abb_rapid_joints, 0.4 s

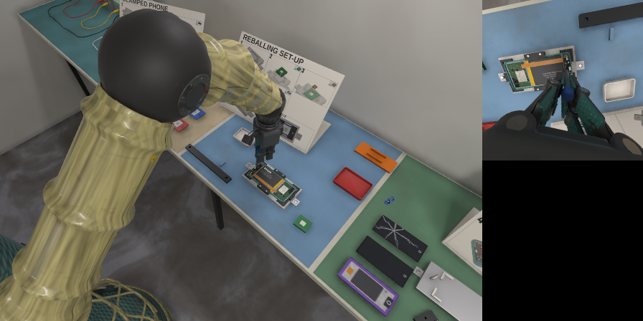R joints 141 14 -2 99 -15 -43 44, 758 -362 98, -1 0 -100, 69 73 -1, 8. Torso joints 546. Base. Camera 218 -550 856, 52 26 -81, 44 -90 -1
MoveAbsJ [141.4,14.4,-2.4,99.0,-14.8,-42.7,43.6], vmax, fine, tool0;
g_MoveTo 8.1;
Set_torso [545.9];
Set_base [0.0,0.0,0.0];

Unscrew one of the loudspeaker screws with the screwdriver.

MoveAbsJ [141.1,17.1,1.0,98.8,-20.6,-43.2,31.2], vmax, fine, tool0;
g_MoveTo 5.6;
Set_base [-0.1,0.0,0.0];
